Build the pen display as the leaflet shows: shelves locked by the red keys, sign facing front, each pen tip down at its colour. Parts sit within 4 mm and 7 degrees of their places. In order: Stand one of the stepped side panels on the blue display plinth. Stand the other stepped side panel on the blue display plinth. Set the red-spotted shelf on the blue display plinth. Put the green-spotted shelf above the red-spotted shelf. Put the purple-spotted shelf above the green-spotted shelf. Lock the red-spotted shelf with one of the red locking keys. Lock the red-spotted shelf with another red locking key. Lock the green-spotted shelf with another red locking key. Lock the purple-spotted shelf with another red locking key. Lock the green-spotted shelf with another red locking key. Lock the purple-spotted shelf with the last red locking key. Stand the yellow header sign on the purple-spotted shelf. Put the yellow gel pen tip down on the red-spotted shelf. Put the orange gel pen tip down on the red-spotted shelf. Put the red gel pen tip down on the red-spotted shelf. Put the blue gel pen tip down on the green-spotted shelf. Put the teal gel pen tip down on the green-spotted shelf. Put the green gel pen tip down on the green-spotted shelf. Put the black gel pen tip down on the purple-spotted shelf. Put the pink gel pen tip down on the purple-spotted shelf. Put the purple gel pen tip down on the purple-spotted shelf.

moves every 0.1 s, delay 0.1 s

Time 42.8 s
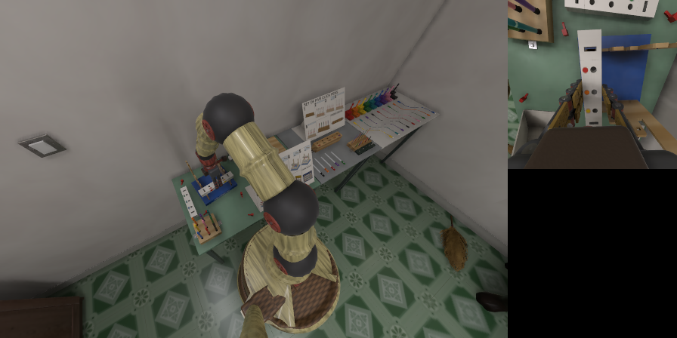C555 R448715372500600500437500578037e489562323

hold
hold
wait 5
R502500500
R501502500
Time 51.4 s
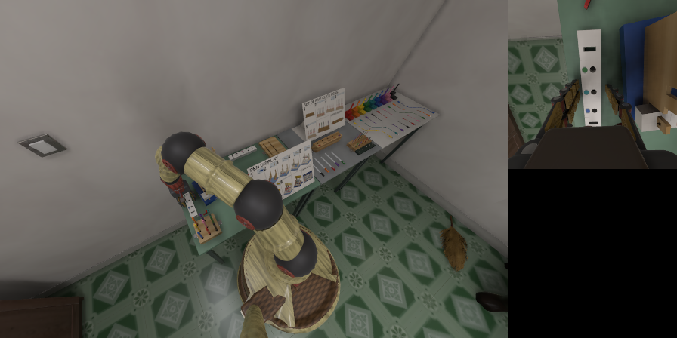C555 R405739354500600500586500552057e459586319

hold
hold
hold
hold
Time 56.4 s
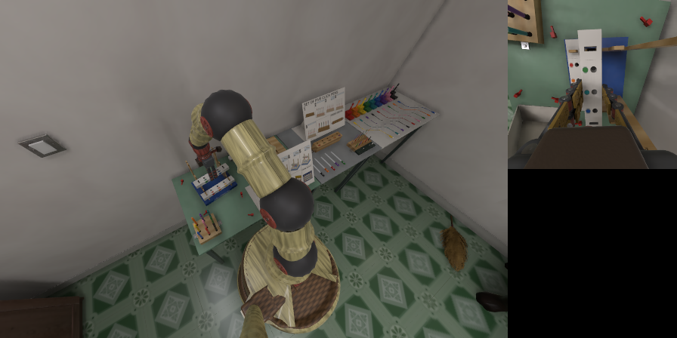C555 R441707381500600500437500577037e488562325

R501502500
R501503500
R501504500
R501504500
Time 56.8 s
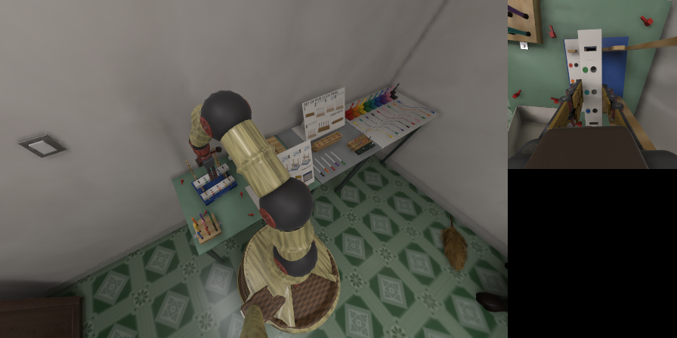C555 R440709381500600500437500577037e487563325

R502504500
R502503500
R501503499
R501504499
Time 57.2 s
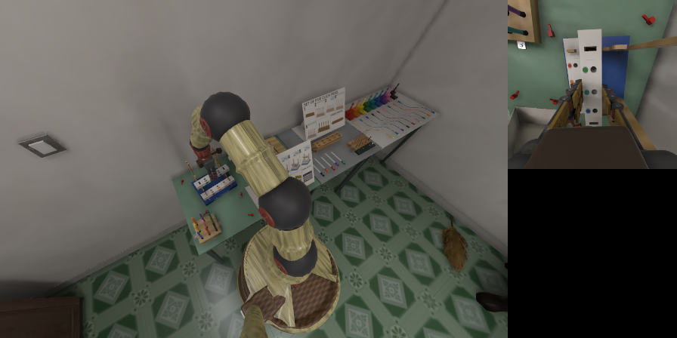C555 R441711381500600500437500577037e486564326

R501504499
R502504500
R502504500
R502504500
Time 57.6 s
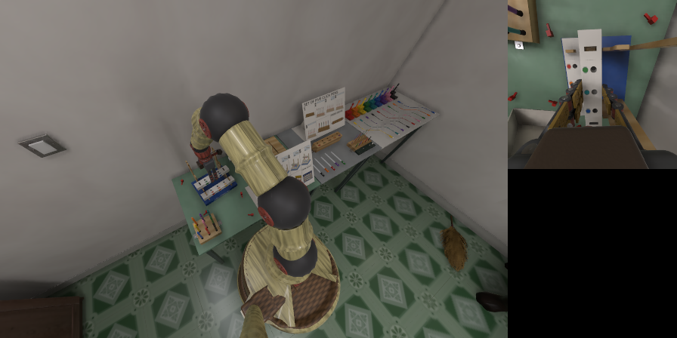C555 R441713381500600500437500577037e486566327

R501504500
R501503500
R501504499
R501504500
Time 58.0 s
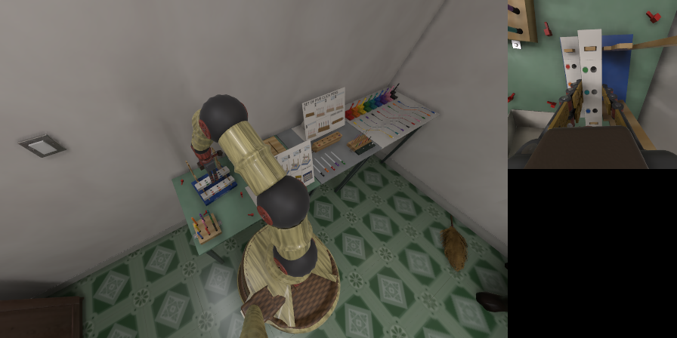C555 R441716381500600500437500577037e485567328

R501504499
R501504500
R501504500
R502504500
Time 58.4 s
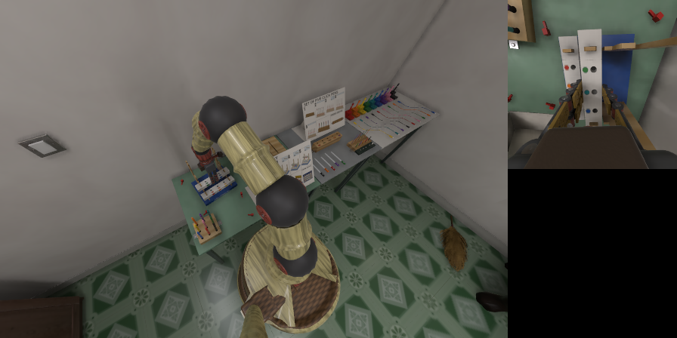C555 R440718381500600500437500577037e484568329

R502503500
R501502499
hold
R501500500
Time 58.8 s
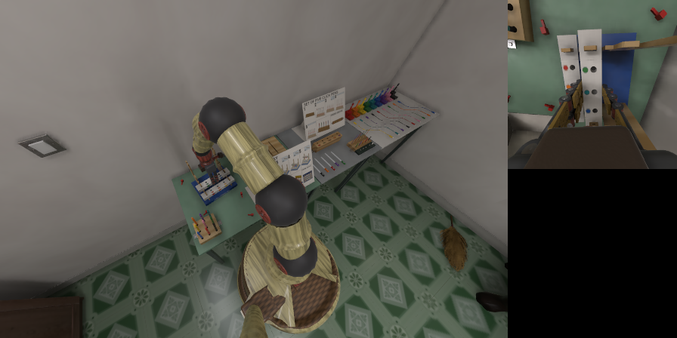C555 R440720381500600500437500577037e484569329

hold
hold
hold
R501498500
hold
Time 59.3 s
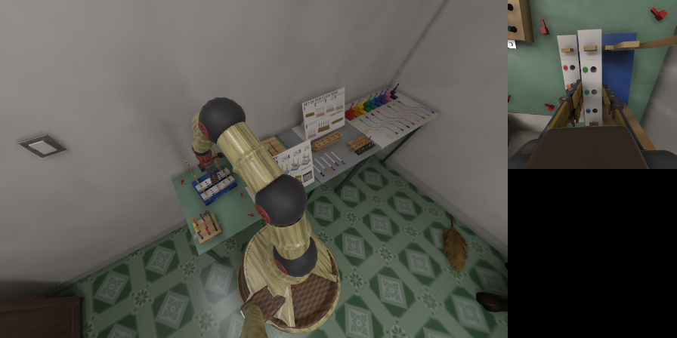C555 R440720381500600500437500577037e483569330

R501498500500500500500
hold
R501499500500500500515
hold
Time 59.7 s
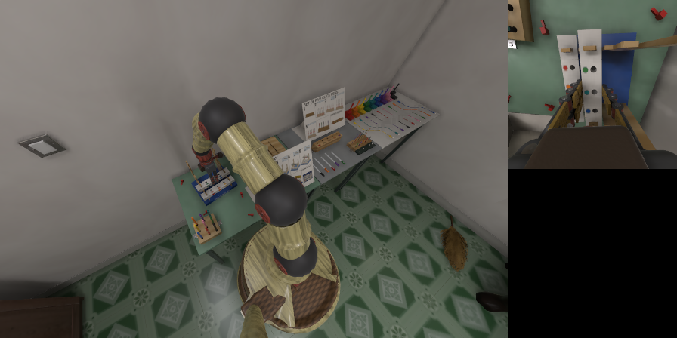C555 R440720381500600500437500577037e484569330

hold
hold
R502498499
hold
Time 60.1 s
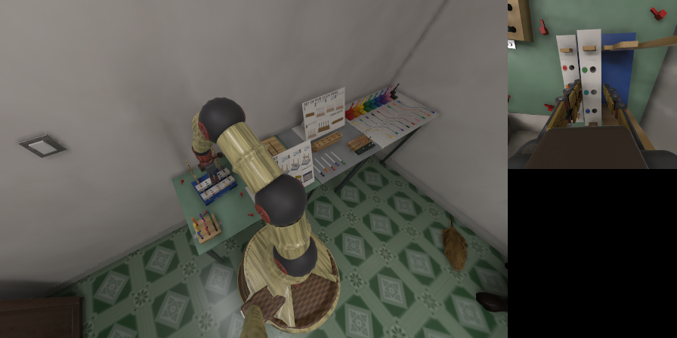C555 R440720381500600500437500577053e484569330

R502498499
hold
hold
R501492500
R501483499
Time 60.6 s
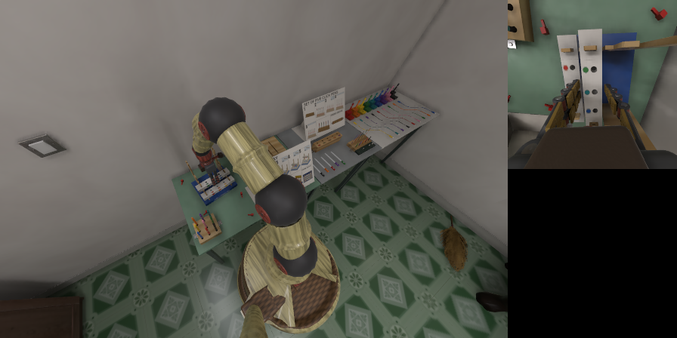C555 R441720381500600500437500577053e484569329

R504469500
R509460502500500501504
R522463508500501501500
R535474513500502500500
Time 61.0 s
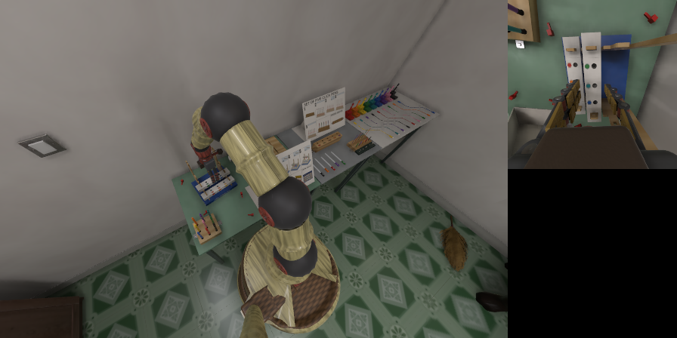C555 R443708382499600500437499578053e490561325

R548489519499502499500
R553498524499503499500
R552506530500503499500
R546509536501503500500
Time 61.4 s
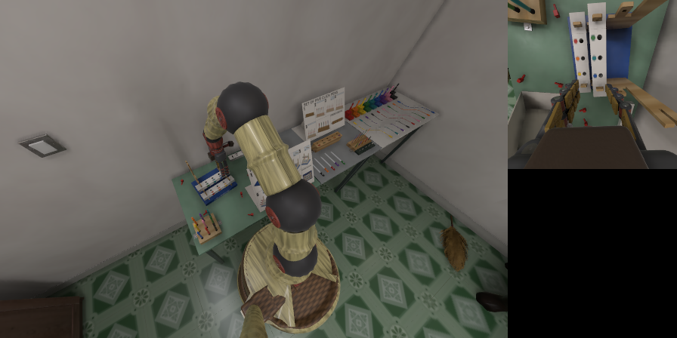C555 R460704390500600499440500580057e499559329

R536514544500503500500
R527518550500503499500
R517522553501503499500
R512524553501503499500
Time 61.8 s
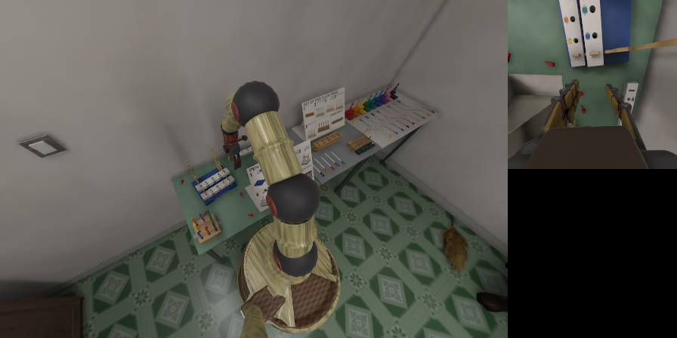C555 R473710408500600499443501582057e503568342

R510523554501503500500
R510523554501503500500
R509523553502503500500
R509522550502503500500
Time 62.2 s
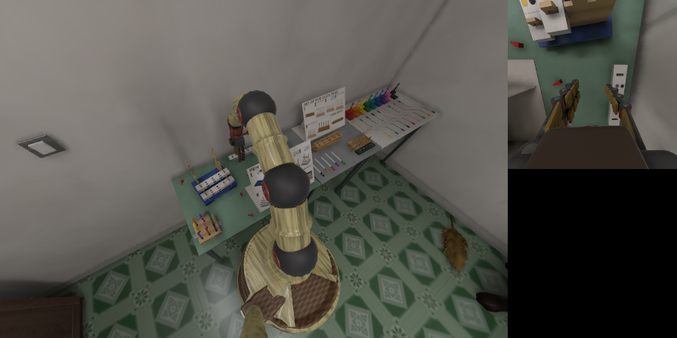C555 R477720429500600498446501584057e504584356

R508519544
R506515536502502500500
R503510524
R501505514
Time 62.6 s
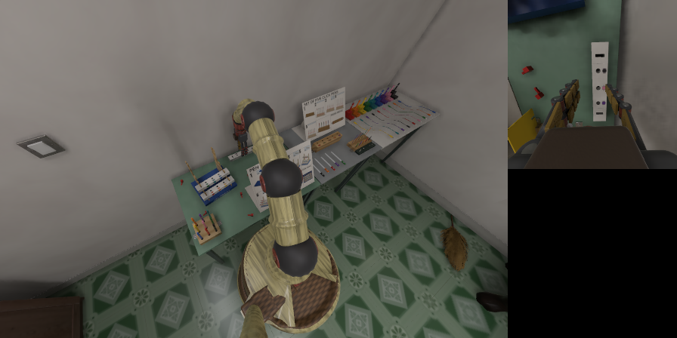C555 R480728446500600499449501586057e505597365

R500501506
R500499501
hold
hold
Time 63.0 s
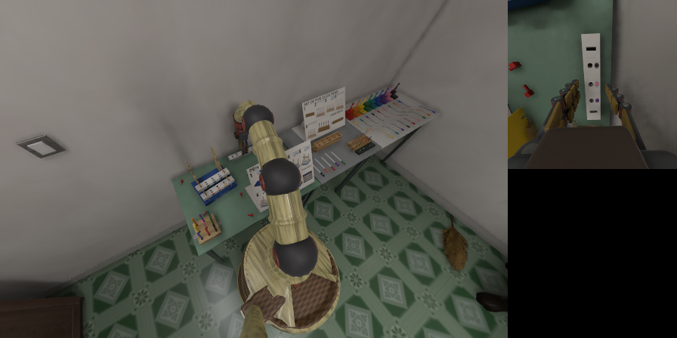C555 R481729449500600500449500586057e505599366

hold
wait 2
R498498498
hold
hold
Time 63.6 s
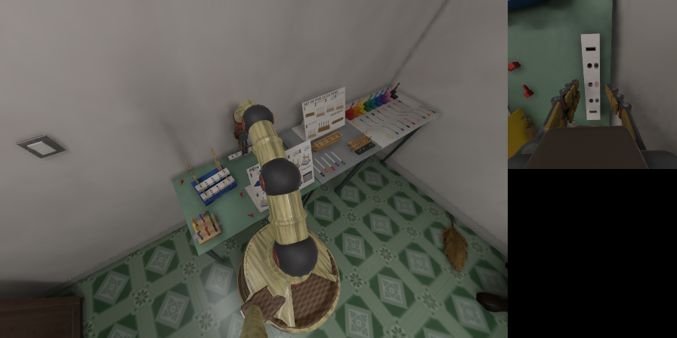C555 R480729449500600500449500586057e505599365

hold
hold
R500498498
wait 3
R500503498
R500509498
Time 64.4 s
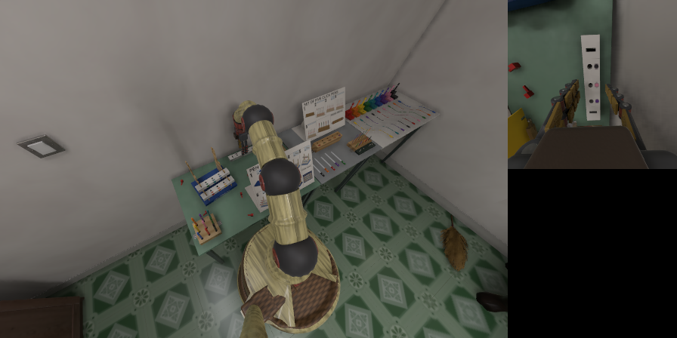C555 R480730449500600500449500586057e505599366

R500518498
R499521499
R500518498
R500511498
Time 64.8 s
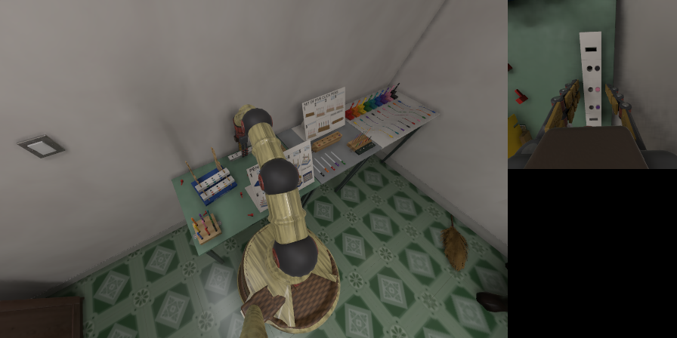C555 R480738448500600500449500586057e504605367

hold
R500500498
hold
R500498499500500500469
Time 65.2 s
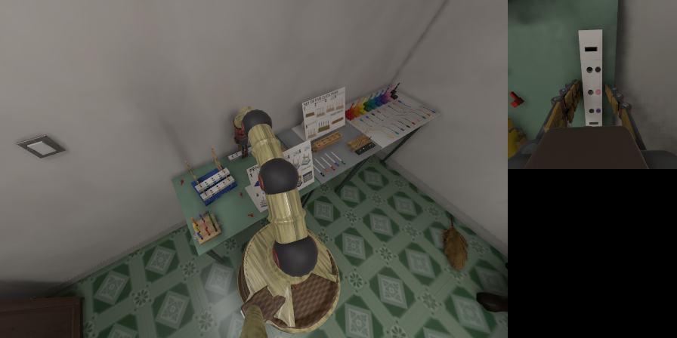C555 R480739448500600500449500586057e504605368

hold
R500498498
hold
hold
hold
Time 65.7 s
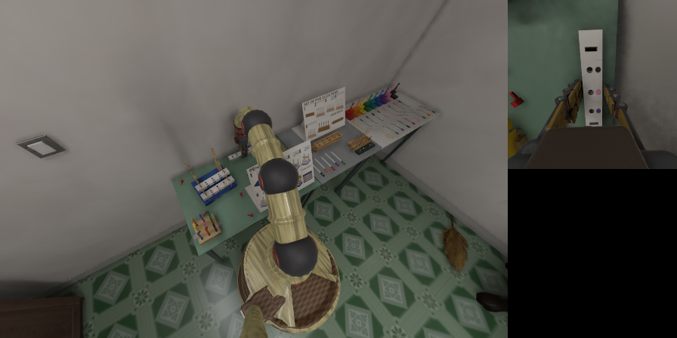C555 R480739448500600500449500586039e504605368

hold
R500498499
hold
hold
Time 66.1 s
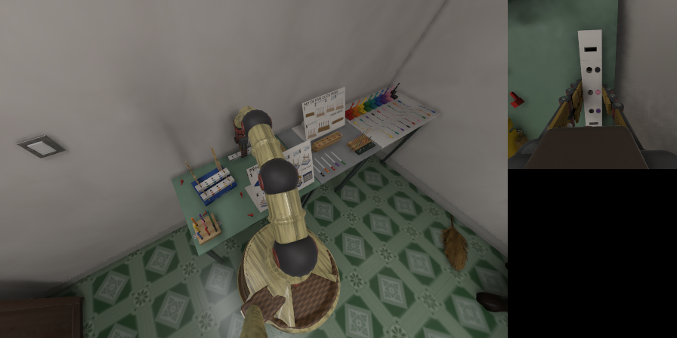C555 R480739448500600500449500586038e504605368

hold
hold
R500491498
R499482497
R497470493
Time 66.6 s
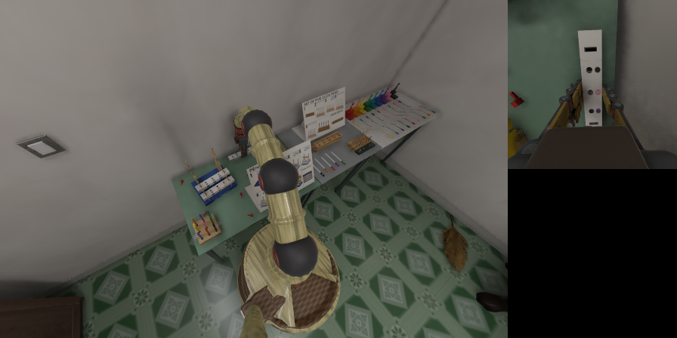C555 R480738448500600500449500586037e504603367

R495464487500502500500
R495469485500509500500
R495479485499518500500
R493484481498529500500
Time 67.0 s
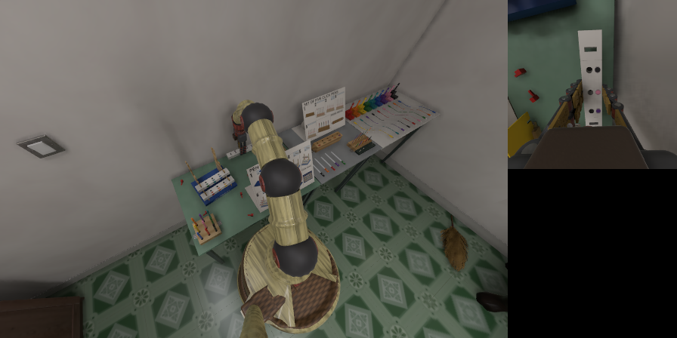C555 R478726444500600501456499590037e504593362

R489482475499536500500
R486478468500540500500
R486476462499542500500
R486475461499543500500
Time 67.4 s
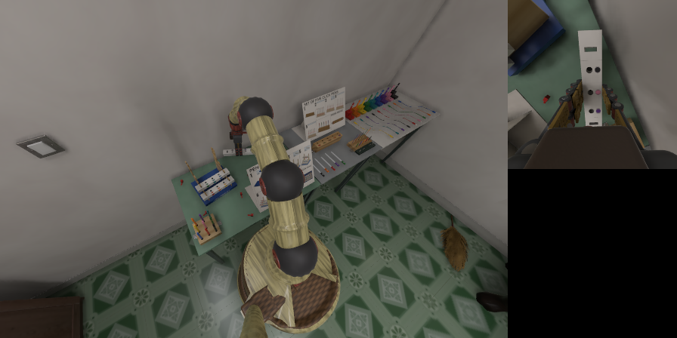C555 R474720433500600501505499600037e502582354

R485475461499543500500
R485476462499542500500
R485476462499542500500
R486477462498543501500
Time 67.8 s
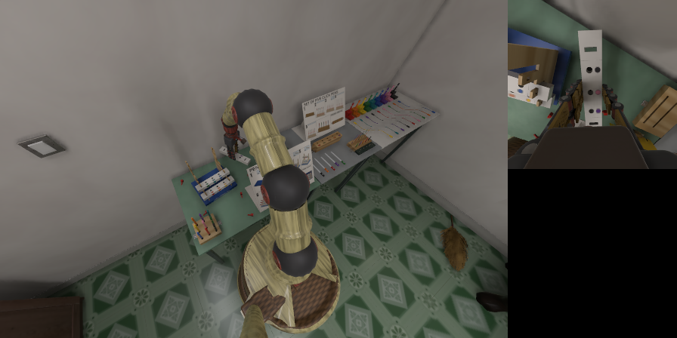C555 R469711419500600501560499580037e500571344

R485476462499543501500
R485476462499542501500
R486476463499542500500
R486479467498542500500
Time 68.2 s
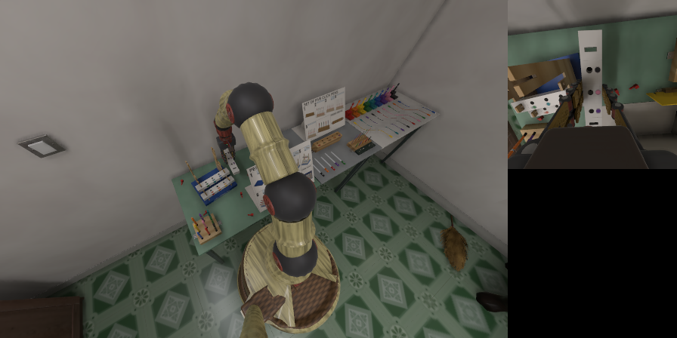C555 R463702404500600501594500533037e499561332

R486482472498542500500
R487487478499542501500
R486489482500541501500
R484491483499535501500
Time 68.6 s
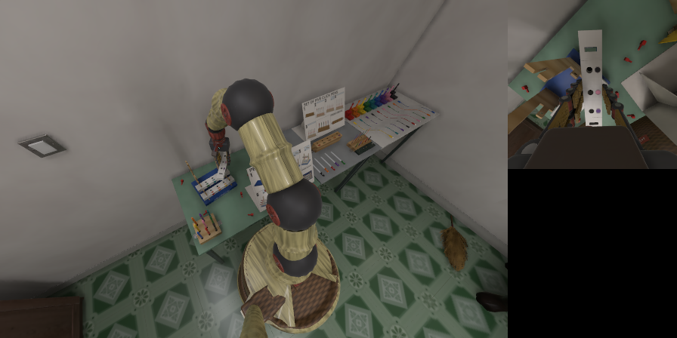C555 R457696394500600500597500475037e498557325

R477492484499529500500
R466497488499525500500
R458503492500524500500
R459507499500520501500
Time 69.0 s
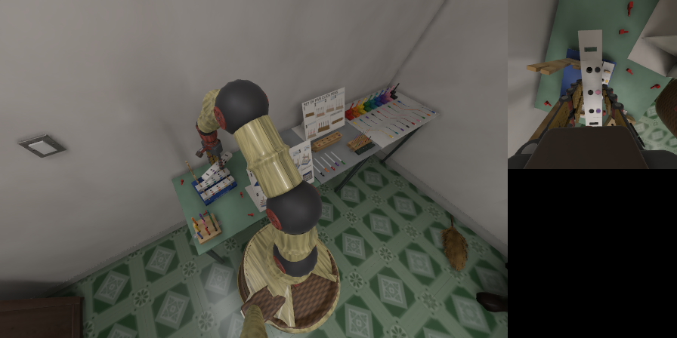C555 R446694389501600500579499439037e492558324

R467509503500516501500
R479506505500511501500
R489503504500507501500
R496499502
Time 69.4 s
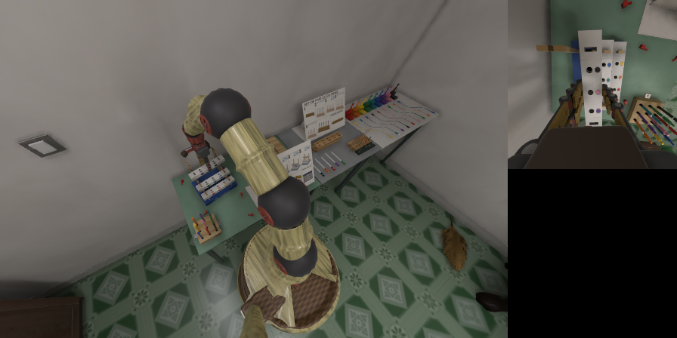C555 R434698389501600500565499424037e487563326

R500498500500501501500
hold
hold
hold
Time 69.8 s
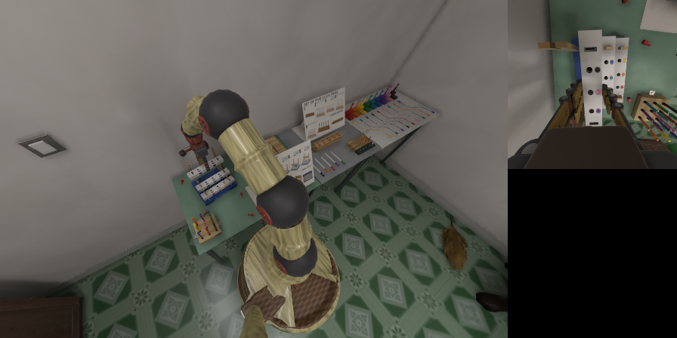C555 R433698390500600500563500423037e486563327

hold
hold
R503498501
hold
hold
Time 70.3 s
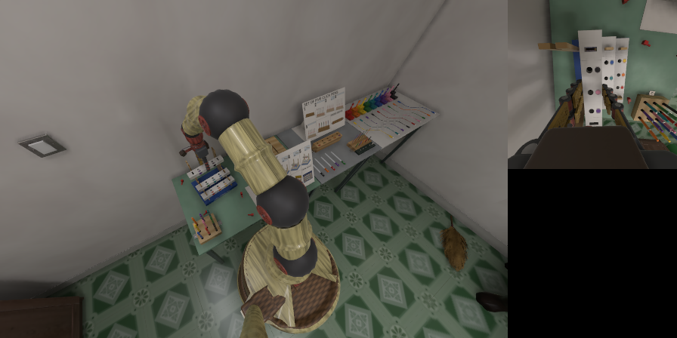C555 R434698390500600500563500423037e486563327

hold
hold
hold
R502498500
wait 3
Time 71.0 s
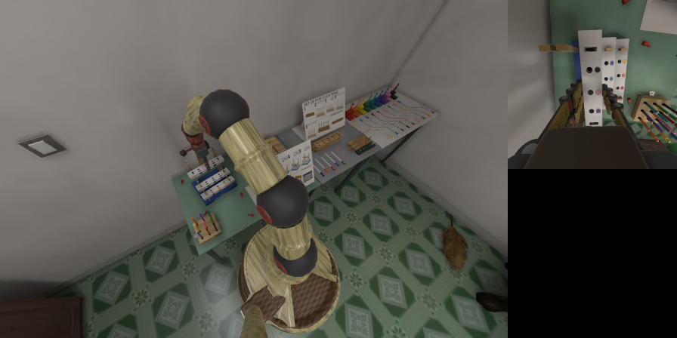C555 R434698390500600500563500423037e486563327

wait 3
R501499500
R501500500501500500500
R502502500
R502502500
R502503500
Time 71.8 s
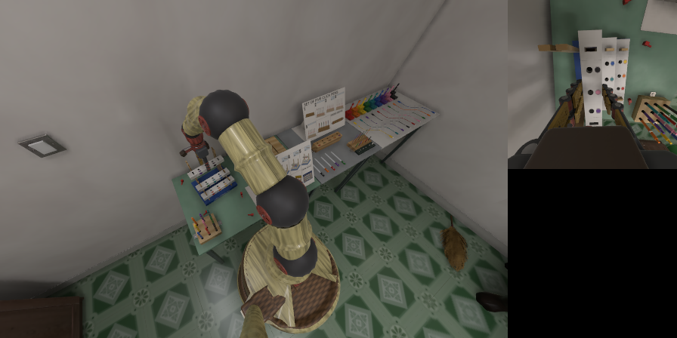C555 R434699390500600500563500423037e486563327

R501503501
R501504500
R501504500
R502504499
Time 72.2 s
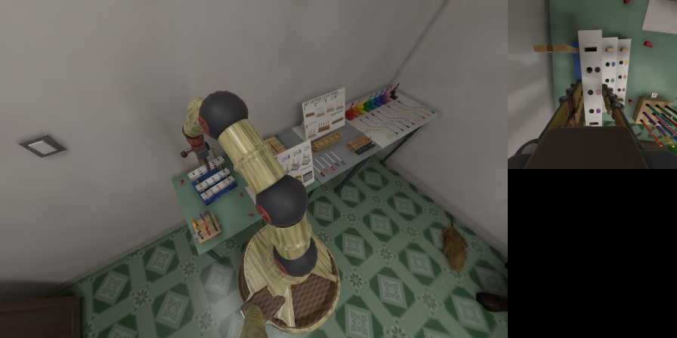C555 R434702390500600500563500423037e485565328

R502504500
R502503500
R501504500
R501504499
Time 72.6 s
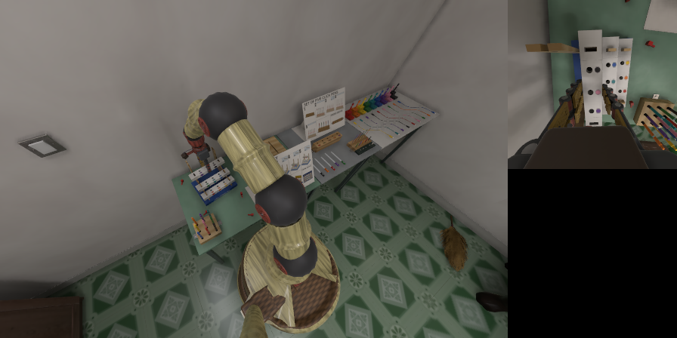C555 R434704390500600500563500423037e485566329

R501504499
R502504500
R502504500
R502504500
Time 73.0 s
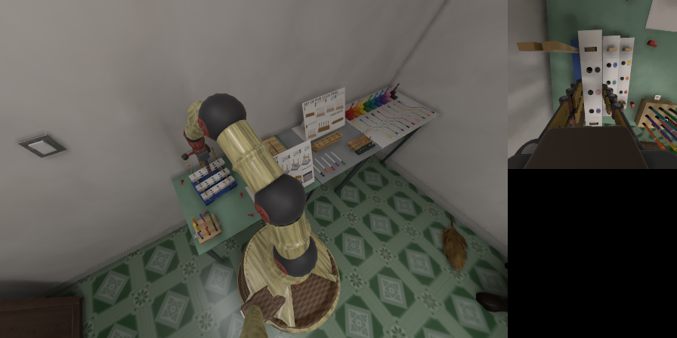C555 R434706390500600500563500423037e484567330

R501503499
R501504499
R501504500
R502504500
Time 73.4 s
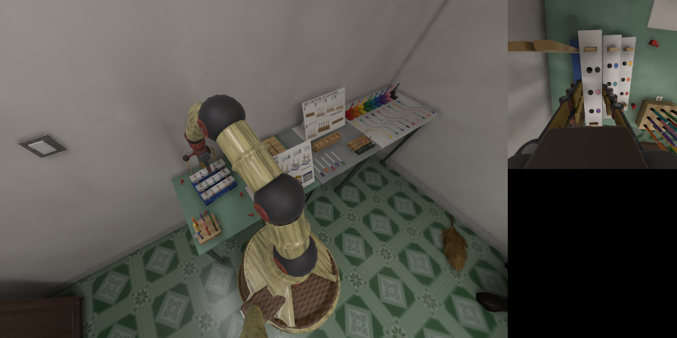C555 R434709390500600500563500423037e483568330

R502503500
R501503500
R501502500
R501501499
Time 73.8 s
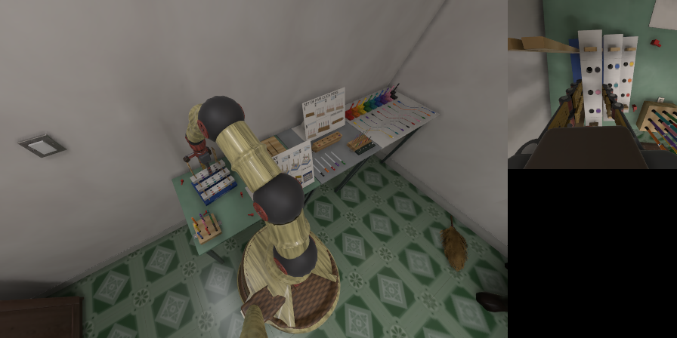C555 R434711390500600500563500423037e483569331

R501500499500500500500
hold
hold
R501498500
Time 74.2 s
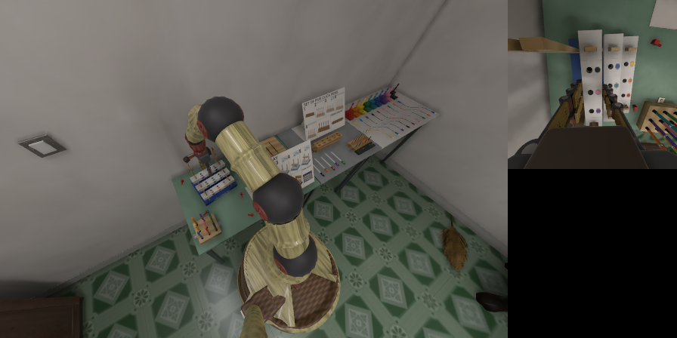C555 R433711391501600500563500423037e482570331

hold
hold
hold
R501498500500500500515
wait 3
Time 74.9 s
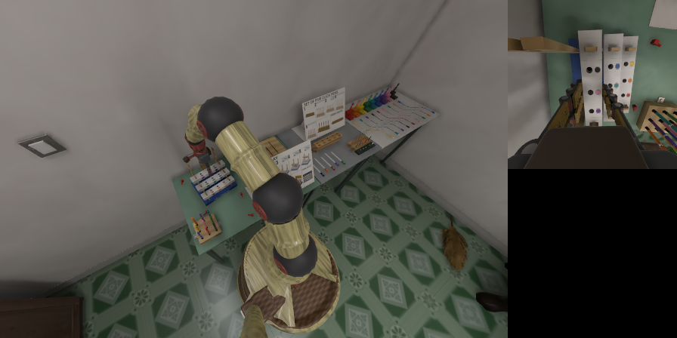C555 R433711390501600500563499423038e482570331

hold
R502499499
hold
hold
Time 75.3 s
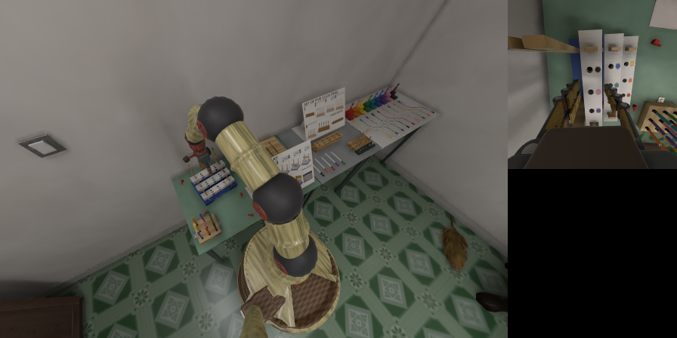C555 R434711390501600500563500423053e482570331

hold
R502492500
R502485500
R500475500
R498473500501499500474
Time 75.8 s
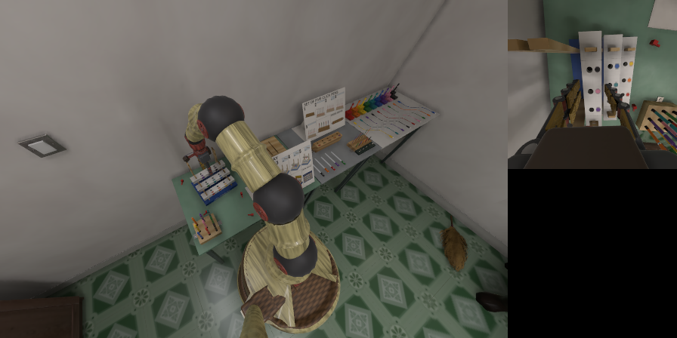C555 R434708390501600500563500423053e484567329

R491477502501494500500
R485486503500487500500
R472490507499478500500
R461490509499471500500
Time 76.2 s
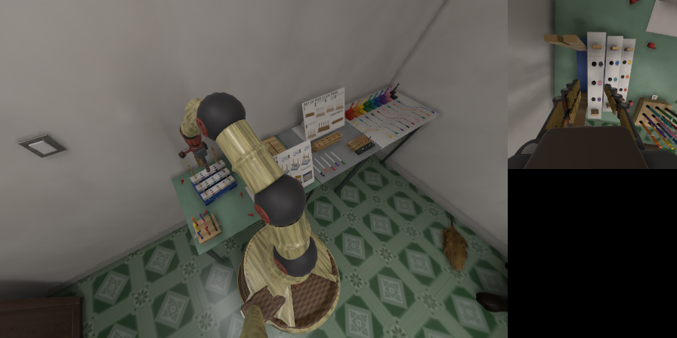C555 R429700392501600501572500431052e482567329

R453490510500465501500
R452492509500463501500
R457497507500464501500
R463505504500469501500
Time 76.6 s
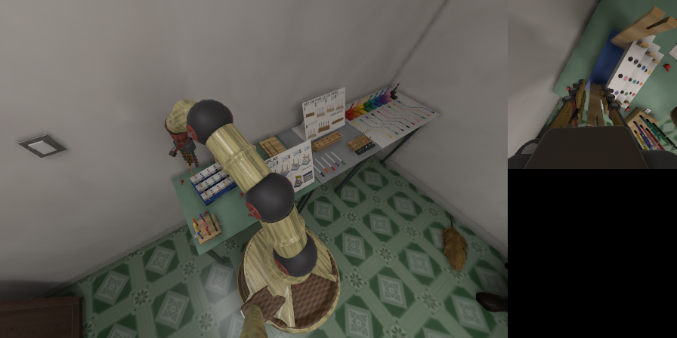C555 R410697395501600500596499472027e473575331

R465519501500480501500
R465530498501490501500
R468542494501496501500
R473547492501497501500
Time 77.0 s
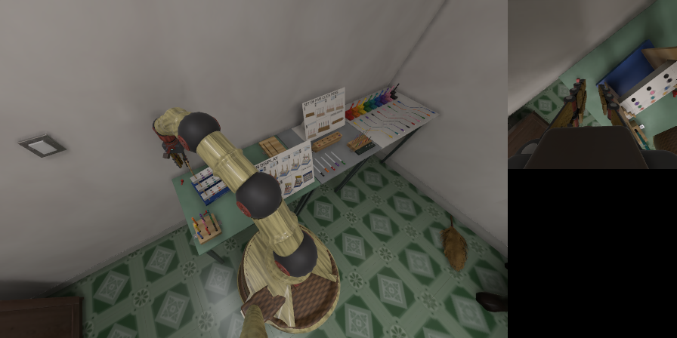C555 R395706396501600500600499497027e462587334

R479545492500498501500
R484539493500498501500
R490532495
R494528496
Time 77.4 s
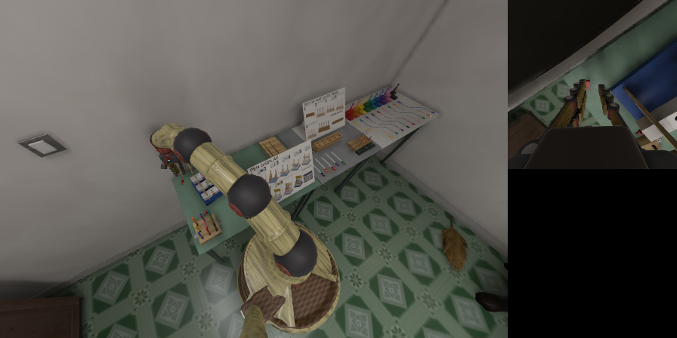C555 R387724393501600499600499501027e456601335

R497520498
R500513499
R502505500
R502501500
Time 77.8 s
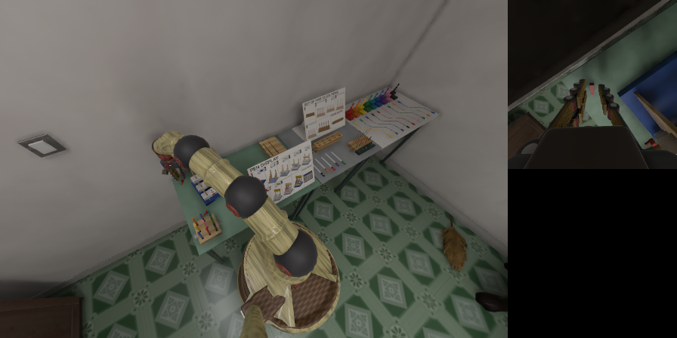C555 R386732392500600500600500501027e454605336

hold
hold
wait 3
R501504500500499500500
R500511501
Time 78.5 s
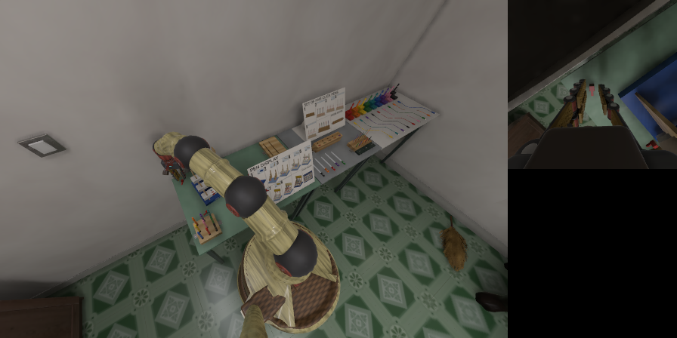C555 R386733392500600500600500501027e454606336

R500515500
R500511500
R501505500
hold
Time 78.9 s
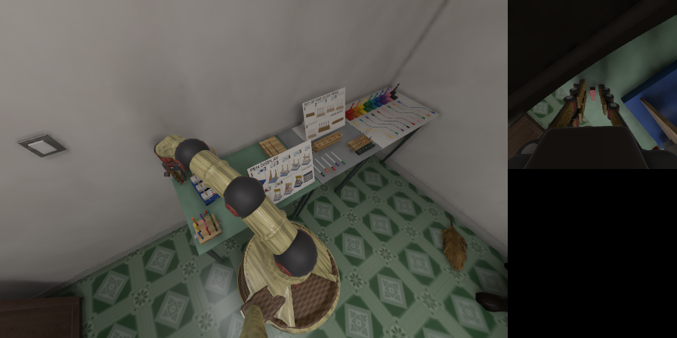C555 R385738392500600500600500502027e453610337

R502497500
R502497499500500501474
hold
hold
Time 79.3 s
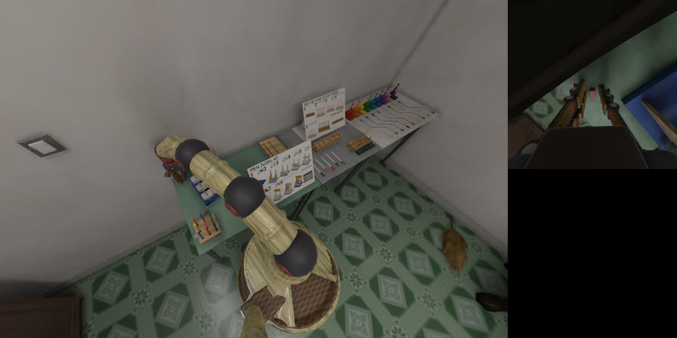C555 R385738393500600500600500502027e453610337

hold
hold
hold
hold
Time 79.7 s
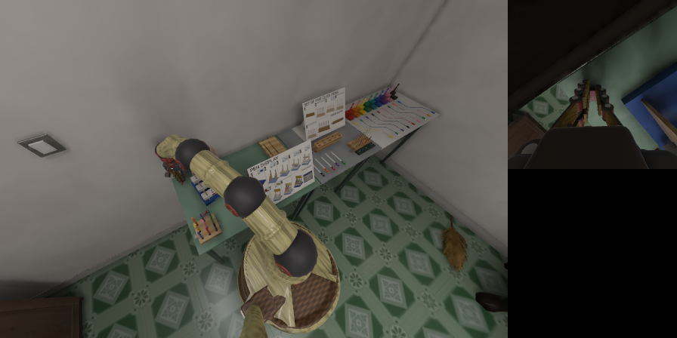C555 R385739392500600500600500502012e453610337

hold
hold
hold
R502491499
